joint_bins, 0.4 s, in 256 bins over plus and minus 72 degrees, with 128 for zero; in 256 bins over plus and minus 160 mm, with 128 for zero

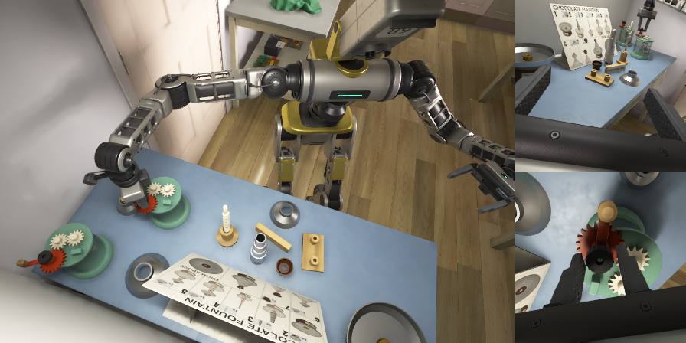R joints 36 87 -23 74 -96 102 55, 345 -613 178, 0 0 -100, -94 -33 0, 37. L joints 5 43 25 98 -53 90 -67, 393 307 236, 27 -96 -7, -96 -26 -8, 110. Torso joints 383. Base. Camera 721 -334 926, -52 6 -85, 6 100 4

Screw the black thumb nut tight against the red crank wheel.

128 128 128 128 128 128 71 87 128 128 128 128 128 128 128 255 128 128 128 128
